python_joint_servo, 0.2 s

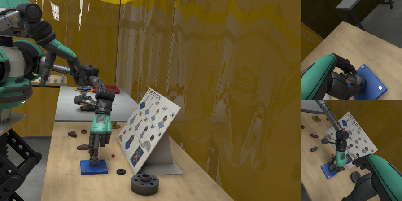R joints 86 99 -42 132 119 -79 1, 319 -266 1194, 0 1 -100, 77 63 1, 96, tips 15 -12 123, 21 106 124, 4 106 125, -13 107 122, -28 104 102. L joints 85 13 -92 87 94 -49 -20, 419 -158 928, -2 -2 -100, -1 100 -2, 23, tips 16 -26 124, 24 -64 126, 6 -64 125, -10 -43 56, -22 -42 51. Torso joints 283. Base. Camera 532 -1151 1337, 8 98 -20, 99 -6 9
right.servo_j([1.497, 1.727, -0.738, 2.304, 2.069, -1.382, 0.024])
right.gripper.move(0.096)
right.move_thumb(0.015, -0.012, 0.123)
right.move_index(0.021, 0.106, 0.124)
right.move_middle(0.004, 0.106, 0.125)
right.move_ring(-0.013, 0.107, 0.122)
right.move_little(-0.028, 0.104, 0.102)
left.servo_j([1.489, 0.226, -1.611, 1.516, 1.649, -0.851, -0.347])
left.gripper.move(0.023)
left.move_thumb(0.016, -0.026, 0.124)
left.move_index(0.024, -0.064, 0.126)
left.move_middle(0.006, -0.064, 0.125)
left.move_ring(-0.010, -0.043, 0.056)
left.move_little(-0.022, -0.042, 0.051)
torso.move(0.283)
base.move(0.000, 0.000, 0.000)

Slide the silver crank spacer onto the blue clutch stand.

left.servo_j([1.468, 0.222, -1.619, 1.506, 1.634, -0.836, -0.355])
left.gripper.move(0.008)
left.move_thumb(0.016, -0.039, 0.122)
left.move_index(0.023, -0.058, 0.124)
left.move_middle(0.006, -0.058, 0.122)
left.move_little(-0.021, -0.041, 0.051)
